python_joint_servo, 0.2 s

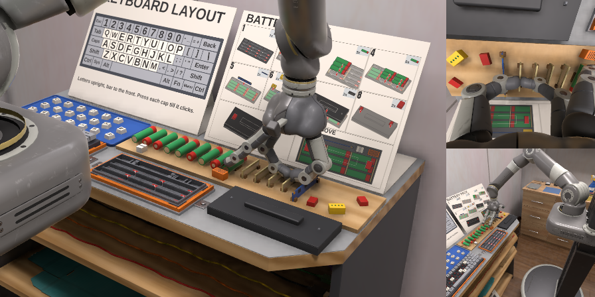R joints 31 61 32 88 -54 49 -84, 657 -89 26, 0 2 -100, 2 100 2, 0, tips 0 -12 158, 30 121 161, 0 8 160, -30 124 158. Torso joints 828. Base. Camera -289 -550 589, 76 49 -43, 55 -83 2
arm.servo_j([0.545, 1.069, 0.556, 1.543, -0.939, 0.864, -1.460])
arm.gripper.move(0.000)
arm.move_thumb(0.000, -0.012, 0.158)
arm.move_index(0.030, 0.121, 0.161)
arm.move_middle(0.000, 0.008, 0.160)
arm.move_ring(-0.030, 0.124, 0.158)
torso.move(0.828)
base.move(0.000, 0.000, 0.000)

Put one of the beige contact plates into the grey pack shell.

arm.servo_j([0.545, 1.070, 0.556, 1.542, -0.939, 0.863, -1.460])
arm.move_thumb(0.000, -0.009, 0.156)
arm.move_index(0.030, 0.115, 0.165)
arm.move_middle(0.000, 0.004, 0.157)
arm.move_ring(-0.030, 0.116, 0.164)
